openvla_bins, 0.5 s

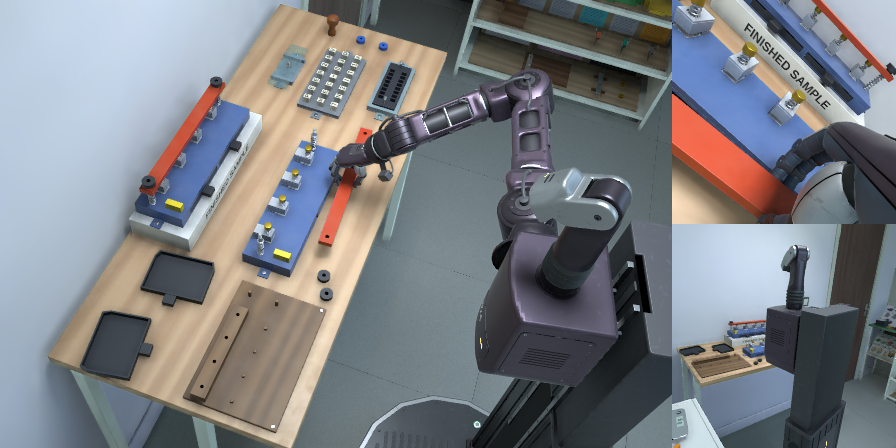R 25 -96 1605, -8 59 80, -95 -30 12, 24, tips 12 21 105, 21 57 105, 6 58 105, -8 34 50, -18 33 46. Base. Camera 1284, 8 -59 -80

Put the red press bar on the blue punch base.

57 111 73 123 128 132 29 128 128 128 128 128 128 128 128 128 128 128 127 128 129 127 128 128 128
